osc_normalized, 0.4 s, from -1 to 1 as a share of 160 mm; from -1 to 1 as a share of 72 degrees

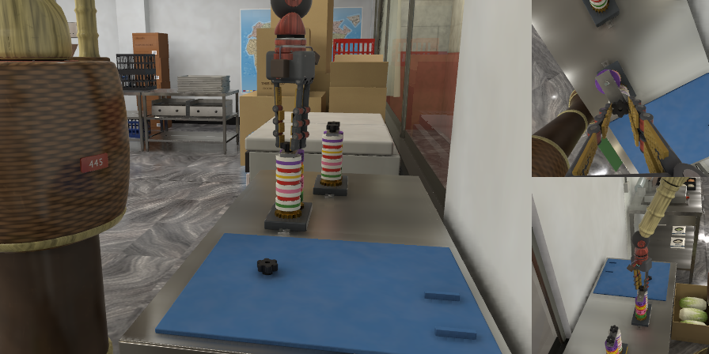R 450 305 190, -1 0 -100, 100 -8 -1, 32. Base. Camera 935 -570 361, -51 82 -25, 85 53 0

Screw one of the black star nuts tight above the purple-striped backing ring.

[-0.004, -0.003, -0.001, 0.003, 0.001, -0.190, 0.99, 0.000, 0.000, 0.000]
